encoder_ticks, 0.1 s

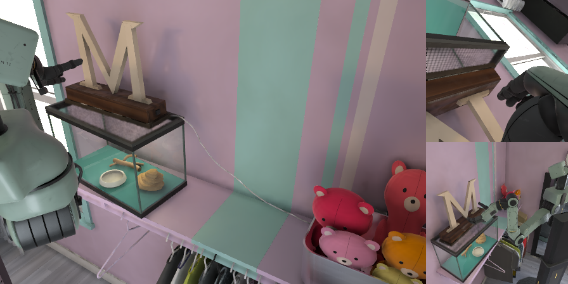R joints -105 63 113 -30 -109 -112, 76 643 507, 76 65 -8, -58 61 -54, 115, tips 19 -13 148, 27 126 149, 5 126 150, -17 126 145. Torso joints 840. Camera 270 -574 864, 21 85 -49, 97 -25 0
856,2764,3335,1703,803,769,115,19,-13,148,27,126,149,5,126,150,-17,126,145,840

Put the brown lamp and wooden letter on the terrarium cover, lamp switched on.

done
